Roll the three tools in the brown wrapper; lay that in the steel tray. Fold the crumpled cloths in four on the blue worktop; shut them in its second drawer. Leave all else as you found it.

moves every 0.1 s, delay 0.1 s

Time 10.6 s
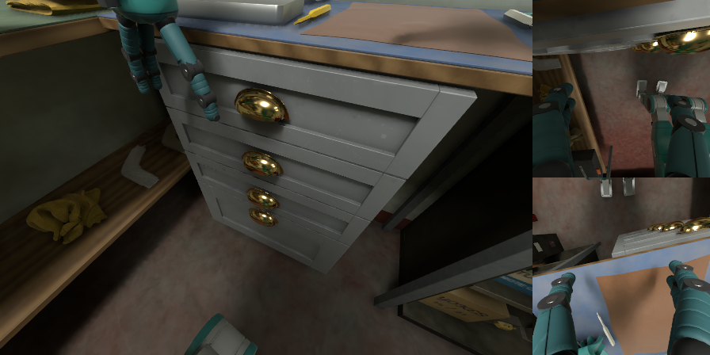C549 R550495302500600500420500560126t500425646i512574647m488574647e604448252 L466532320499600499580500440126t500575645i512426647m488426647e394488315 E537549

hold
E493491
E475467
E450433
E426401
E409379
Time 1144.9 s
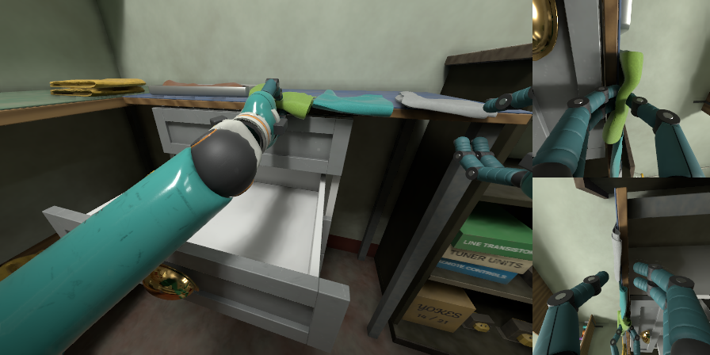C529 R575513317512493599501600506034t500474645i512525646m488525646e541542193 L506511354529486595496401487005t500512647i512492648m488489647e434544254 E517529

Lm500506500
Lm500507499
Lm500508499
Li500503499m500504499
Lt500490496i500507497m500508496
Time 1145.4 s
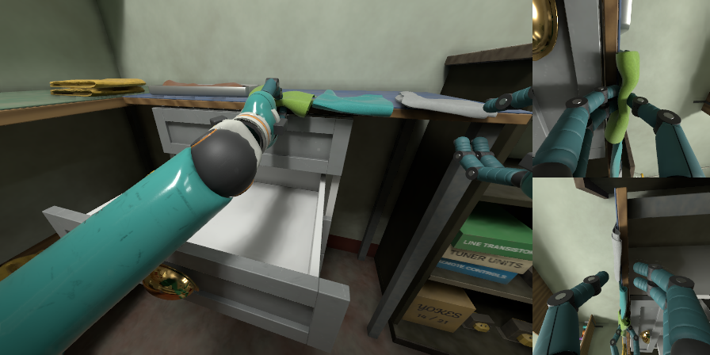C529 R575513317512493599501600506034t500474645i512525646m488525646e541542193 L506511354529486595496401487004t500513647i512491648m488493648e434544254 E517529

Lt500484493i500512495m500512494
Lt500481491i500514494m500514493
hold
hold
L499496499501500499500
L498491498502500499500
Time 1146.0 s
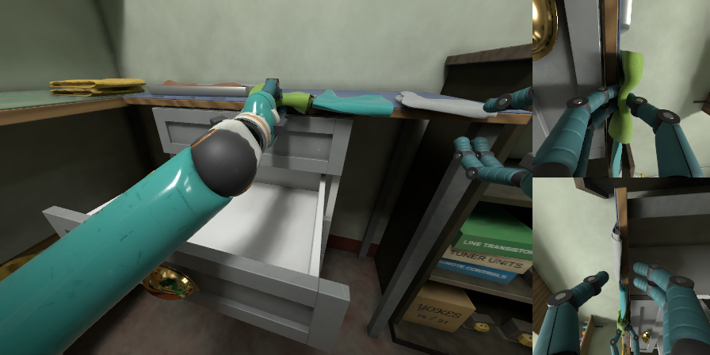C529 R575513317512493599501600506034t500474645i512525646m488525646e541542193 L506511354529486595496401487001t500511646i512493647m488494648e434544254 E517529

L495486496504500499500
L493482495506500498500
L492482493507500498500
L492483492508500498500
L490486491507500497500
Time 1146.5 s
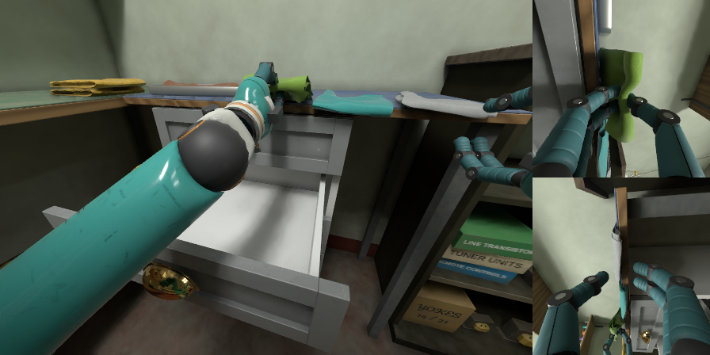C529 R575513317512493599501600506034t500474645i512525646m488525646e541542193 L503502351529476593493403477001t500511646i512493647m488494648e433544252 E517529

L488488491507500497500
L486491490506500498500
L485494490
L483497490502500500500
L482501491502500500500
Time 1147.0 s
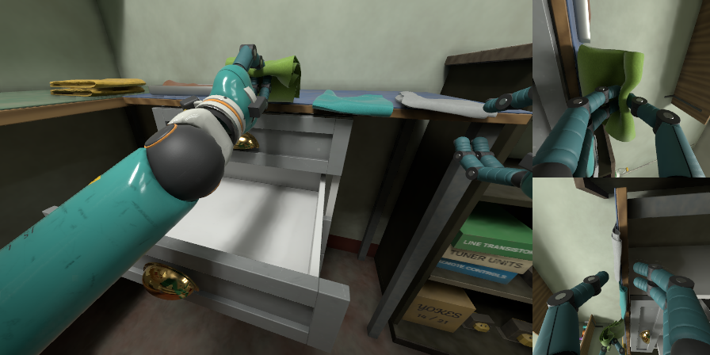C529 R575513317512493599501600506034t500474645i512525646m488525646e541542193 L495497345528467590490406469001t500511646i512493647m488494647e428544245 E517529

L481504493
L480505494
L480507496
L480509498499500500500
L480509499
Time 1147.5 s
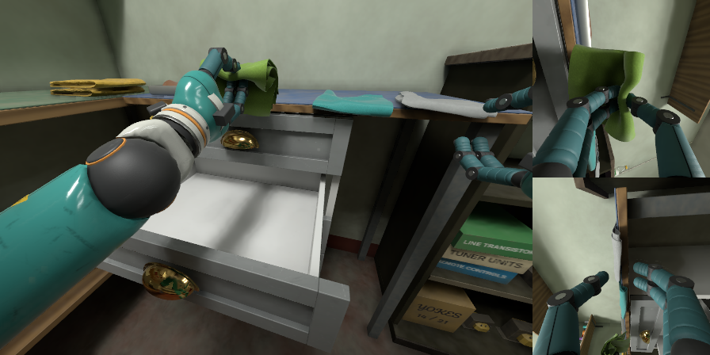C529 R575513317512493599501600506034t500474645i512525646m488525646e541542193 L485500342528466590490406467001t500511646i512493647m488494647e420541237 E517529

L480510500498500500500
L480511502e489495489
L480511503498500501500e490495490
L481511503497500501500e488494492
L481511503497500501500
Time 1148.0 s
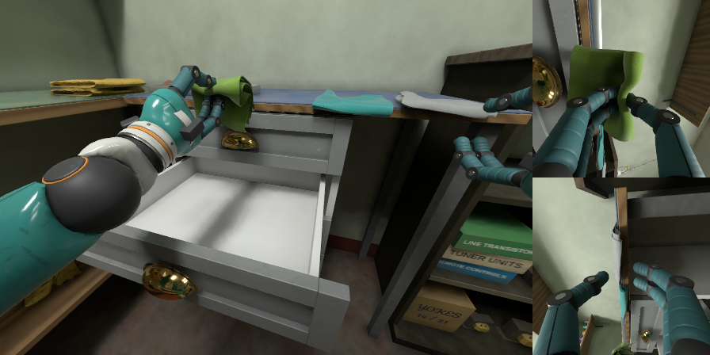C529 R575513317512493599501600506034t500474645i512525646m488525646e541542193 L475505343528469591491405470001t500511646i512493647m488494647e414539232 E517529

L481511504496500501500
L481512504496499501500
L481512505496499501500
L481512506495500501500
L482512506495500502500
